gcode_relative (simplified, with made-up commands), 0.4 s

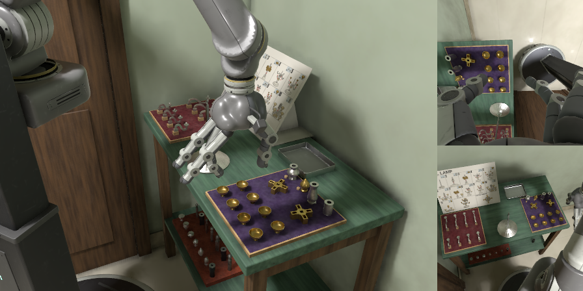R 146 -487 235, 0 0 -100, -72 69 0, 80, tips 0 -59 176, 30 125 157, 0 43 178, -30 125 157. Base. Camera -516 -772 712, 77 38 -51, 44 -90 -1

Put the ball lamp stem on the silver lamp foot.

G91 G1 X31.2 Y-5.8 Z-2.7 A0.2 B-0.2 C15.1 S62.3
M100 (thumb) 0.0 7.7 0.1
M100 (middle) 0.0 -3.4 -0.4
